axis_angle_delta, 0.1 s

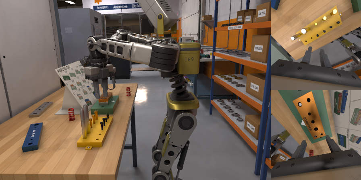R 407 -59 986, 0 -23 -97, 99 -14 3, 66. L 341 378 1052, 0 0 -100, -69 -72 0, 28. Base. Camera 128 1194 1283, 8 -96 -25, -100 -8 -4

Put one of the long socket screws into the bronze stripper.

right position: -1.1 -5.0 1.4; rotation: 0.17 -0.13 -0.98 9.5
left position: 0.1 -0.2 -1.2; rotation: 0.00 -0.03 -1.00 9.0
base: 0.0 0.0 0.0
